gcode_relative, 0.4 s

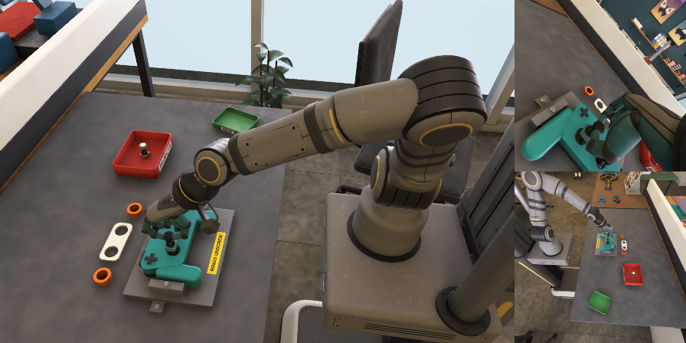R 477 114 962, 0 0 -100, 100 8 0, 6, tips 14 25 90, 15 50 92, 6 37 53. Base. Camera 263 524 1560, 8 -71 -70, -99 -13 1

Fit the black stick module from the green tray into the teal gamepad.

G91 G1 X-0.6 Y-0.9 Z-5.5 A0.0 B0.0 C0.0 S0.0
